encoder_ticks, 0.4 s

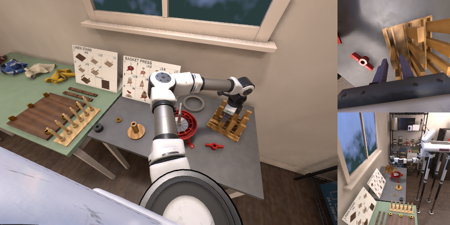R joints -33 95 100 96 87 80 45, 755 -135 123, 0 0 -100, 95 -31 0, 30. Torso joints 686. Base. Camera 242 25 692, 60 21 -77, 33 -94 0
1677,3124,3184,3142,3034,2955,2563,30,686,0,0,2048

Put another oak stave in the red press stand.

1677,3124,3184,3142,3034,2955,2564,0,686,0,0,2048
